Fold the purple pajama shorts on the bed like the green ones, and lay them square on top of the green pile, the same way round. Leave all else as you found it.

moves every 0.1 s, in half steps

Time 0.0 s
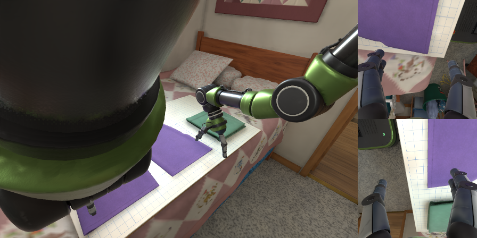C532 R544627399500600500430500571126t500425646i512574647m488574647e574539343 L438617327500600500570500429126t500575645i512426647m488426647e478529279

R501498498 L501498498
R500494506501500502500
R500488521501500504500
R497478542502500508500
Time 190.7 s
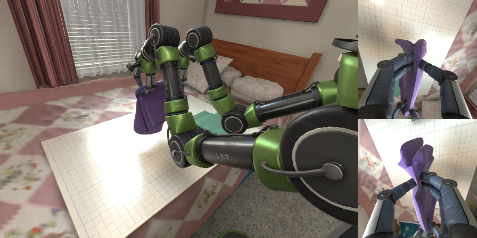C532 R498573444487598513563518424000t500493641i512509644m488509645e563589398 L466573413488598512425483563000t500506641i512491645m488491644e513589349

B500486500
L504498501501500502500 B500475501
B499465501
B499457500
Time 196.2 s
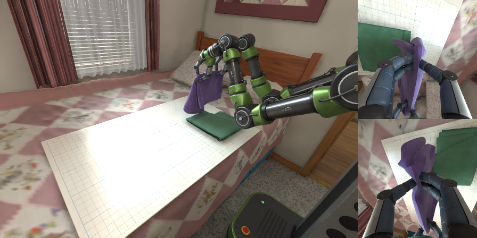C532 R563578515481596519561526426000t500493641i512509644m488509644e634593465 L531578485481596519426473562000t500506641i512491645m488491644e584593413

R494512510506500507500 L493512510506502507500
R494512510506500507500 L494512510506502507500
R494512510508500506500 L495512512506502507500
R495512512508500506500 L495512512506500507500
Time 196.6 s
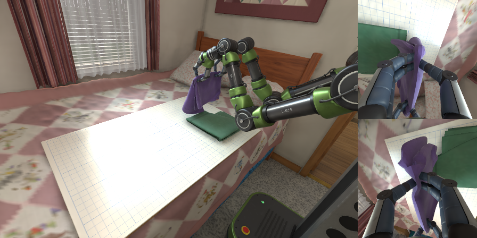C532 R561580517478595522561531427000t500493641i512509644m488509644e636596464 L530580487478595522428469562000t500506641i512491645m488491644e585595412

R495512512506502507500 L495510512506500507500
R494512510506502507500t500523486 L494510510506500507500
R496508507 L496508507505502505500
R497506505504500505500 L497506505
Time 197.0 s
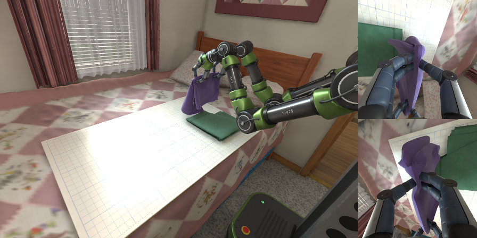C532 R560582520475593526559536427000t500493641i512509644m488508644e638598463 L528582489474593525430464561000t500506641i512491645m488491644e586597410

R499506502503500503500 L498506501503500503500
R502508499 L502508499
R503510497502500501500 L503512497503500503500
R505514496503500503500 L503514495
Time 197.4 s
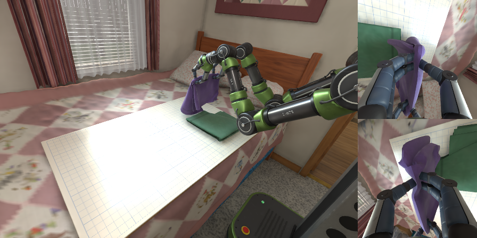C532 R560584520474593527558537428000t500493641i512508644m488508644e639599463 L528584490473592527430462561000t500506641i512491645m488491644e587598409

R505516496 L503516495503500503500
R505518495503500503500 L505518495
R505518495 L505518495503500503500
R505520496503500503500 L505520495
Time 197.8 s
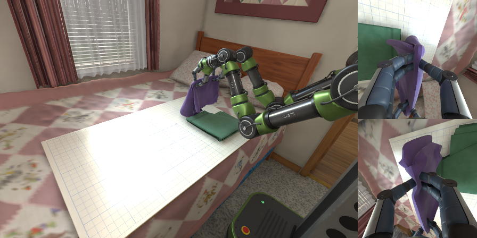C532 R560588520472592528558540429000t500493641i512508644m488508644e642602461 L529588489472592528431460560000t500506641i512491645m488491644e588601407

R505520496 L503518495503500503500
R505520496503500503500 L505520495
R505518495 L505520495503500503500
R505518495503500503500 L505518495
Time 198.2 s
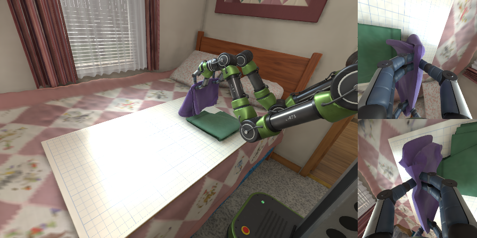C532 R561592519471591530557541429000t500493641i512508644m488508644e645605459 L529591489470591529431458560000t500506641i512491645m488491644e590604404

R505518496 L503518497
R505518496502500501500 L503516497502500501500
R503514497502500501500 L503514497
R503510497 L503510495503500503500
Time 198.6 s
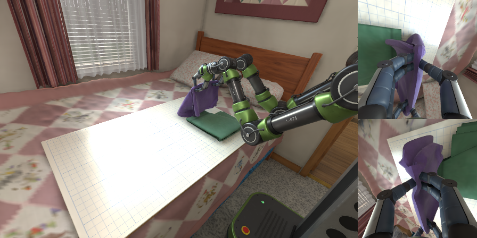C532 R561595519470590531557543430000t500493641i512508644m488508644e647607458 L529595488470590530432457559000t500506641i512491645m488491644e591606402

L503506497
hold
L501498498500500500500
hold
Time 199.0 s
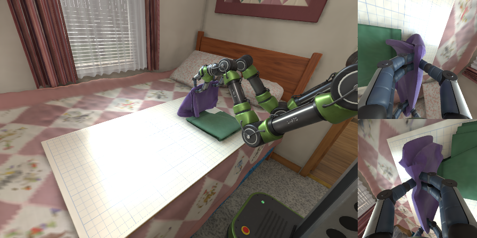C532 R561596519469590531557543430000t500493641i512508644m488508644e648607457 L530596488469590531432456559000t500506641i512491645m488491644e592606401

hold
R501498498
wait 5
R501504498501500502500 L499504498
R501510496 L499510496
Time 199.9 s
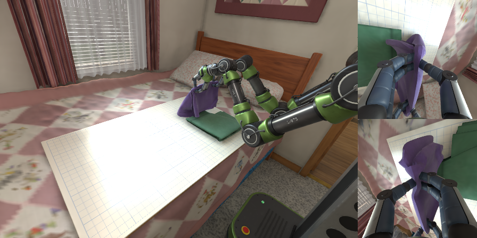C532 R561596519469590531557544430000t500493641i512508644m488508644e648607457 L529596488469590531432456559000t500506641i512491645m488491644e592606401

R501516496 L501516496
R503516495502500501500 L503516495502500501500
R505516495 L505518495
R507516494 L507518494
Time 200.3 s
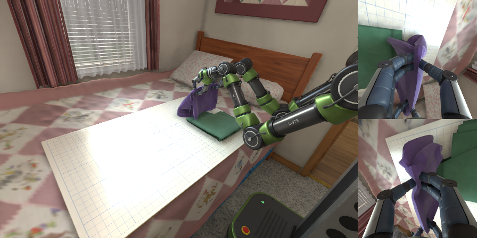C532 R561600518468589532556545431000t500493641i512508644m488508644e650609456 L530600487469590532432456559000t500506641i512491645m488491644e593608399

R507516494501500502500 L506516492
R509516493 L508514491502500501500
R510512491 L509512489
R513510488502500501500 L511510488
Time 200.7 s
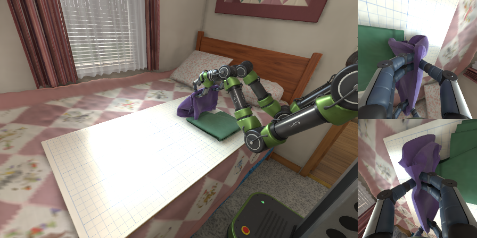C532 R563603517468589532556545431000t500493641i512508644m488508644e653611454 L531603486468589533433455558000t500506641i512491645m488491644e595610396

R516508483 L515506485501500502500
R518506482 L518506482
R521504479501500502500 L521506478
R523506477 L523506477
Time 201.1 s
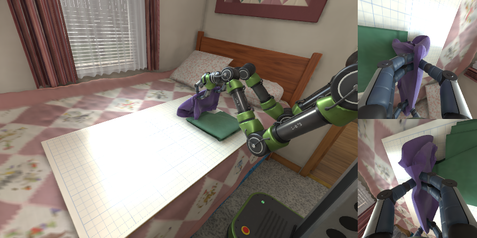C532 R566604514467588533556546431000t500493641i512508644m488508644e656613452 L534604483468589533433454558000t500506641i512491645m488491644e597612393

R523504477 L523506477502500501500
R523506477 L523504477
R521506478502500501500 L523506477
R521508479 L521506478
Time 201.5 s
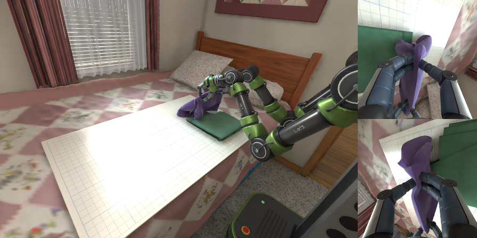C532 R569606510467588534556547432000t500493641i512508644m488508644e660615449 L538605479467588534433453558000t500506641i512491645m488491644e600615389

R521508479 L521508478
R521508479 L519508480501500502500
R519508480 L519508480
R519508480 L519508480
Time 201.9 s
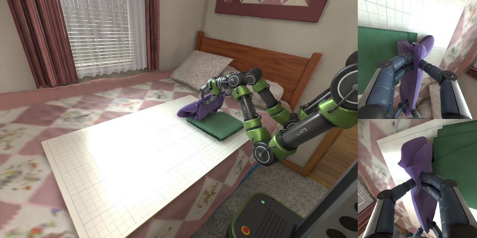C532 R573607506466588534555548432000t500493641i512508644m488508644e664617447 L541607476466588534433452558000t500506641i512491645m488491644e602617385

R520506482 L519506480
R518506482501500502500 L517508481
R518508482 L518506482
R518508482 L516508483
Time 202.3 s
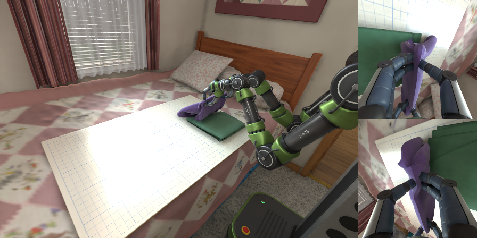C532 R576609503466587534555548432000t500493641i512508644m488508644e668619444 L544609473466588534434452558000t500506641i512491645m488491644e605619381

R516506483 L516506483
R515506485 L515506485
R513506486 L515506485502500501500
R513506488 L513506486
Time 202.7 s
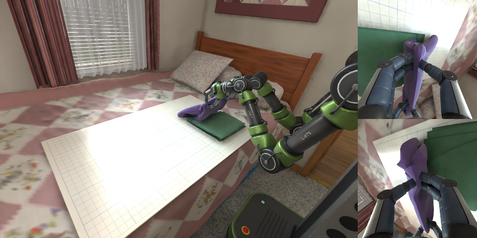C532 R578610501466588534555548432000t500493641i512508644m488508644e671620442 L546610470466588535434452557000t500506641i512491645m488491644e607620378

R513504488 L511504488
R511502488 L509504489
hold
L505500495
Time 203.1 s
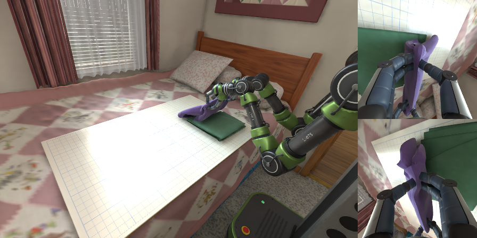C532 R579611499466587534555548432000t500493641i512508644m488508644e673621441 L548611469466587535434451557000t500506641i512491645m488491644e608621376

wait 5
L499498498
hold
hold
L501498498
hold
hold
R507504496502502501500 L505502495
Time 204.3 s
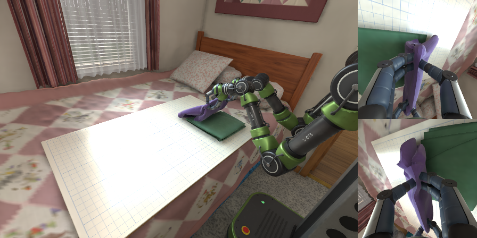C532 R579611499466588534555548432000t500493641i512508644m488508644e673621441 L548611469466587535434451557000t500506641i512491645m488491644e608621375

R512508490 L510506491
R515512487 L513510488
R515512485502500501500 L517512485
R517514485 L516516483501500502500
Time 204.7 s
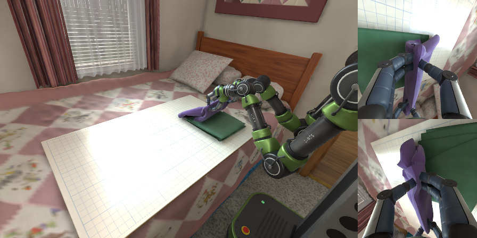C532 R581613498465587535554549432000t500493641i512508644m488508644e676622440 L549613467466587535434451557000t500506641i512491645m488491644e610621373

R518516482 L516518483
R518518482 L517520481
R519520480 L517520481
R519522480 L519522480
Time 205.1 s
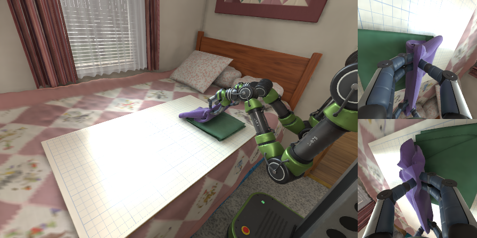C532 R584616495465587536554550432000t500493641i512508644m488508644e682623437 L552616464465587535434451557000t500506641i512491645m488491644e612623368

R521524479 L521522479
R521524479 L521522478501500502500
R521524479501500502500 L521522478
R521522479 L521524478
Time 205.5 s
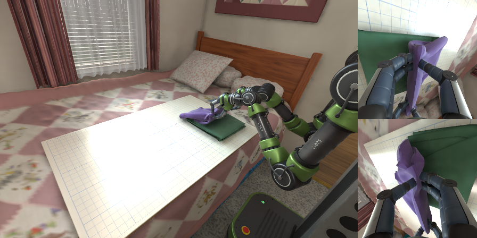C532 R588621491465586536554550432000t500493641i512508644m488508644e688624435 L556621461465587535435450557000t500506641i512491645m488491644e615624361

R521524479 L521524479
R521524479 L521524479
R521524479 L521524479
R521524479 L519522480
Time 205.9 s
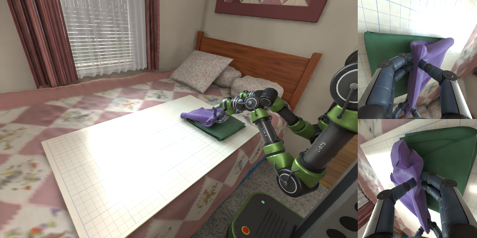C532 R591625488465586536554550433000t500493641i512508644m488508644e694624432 L559625457465587535435450557000t500506641i512491645m488491644e618624355

R519522480 L519522480
R518520482 L517522481
R518520482 L517520481
R517520485 L516518483
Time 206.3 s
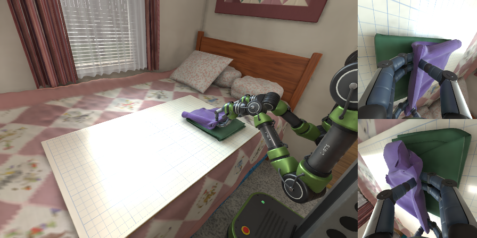C532 R594630485465586536554550433000t500493641i512508644m488508644e700624431 L562629454465587535435450557000t500506641i512491645m488491644e620624349

R515518485 L515516485
R513516488 L513516486
R511512488 L511514488
L508508491
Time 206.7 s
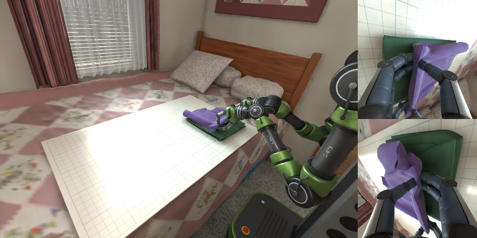C532 R596633483464586536554550433000t500493641i512508644m488508644e704624430 L565632452465587535435450557000t500506641i512491644m488491644e621624346

R505502496
hold
hold
hold
R505500495499500498500 L503500497
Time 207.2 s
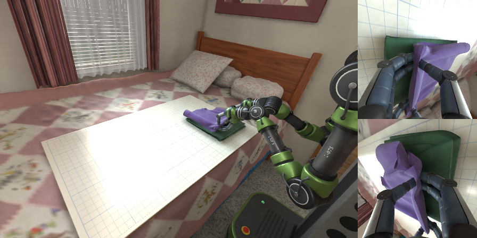C532 R597633482465586536554550433000t500493641i512508644m488508644e704624430 L565633451465587535435450557000t500506641i512491644m488491644e621624345

R506500492 L505502495502498499500
R508502491 L506504492
R510504491 L507506490
R509506489 L507506490
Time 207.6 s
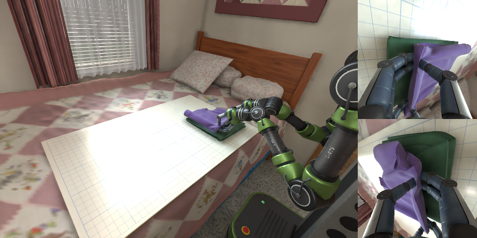C532 R598634481465587536554550432000t500493641i512508644m488508644e705623430 L566634450465587536434450556000t500506641i512491644m488491644e622624343

R509508489 L507506490
R509508489 L507508490
R510508491 L509508489
R510506491 L509508489
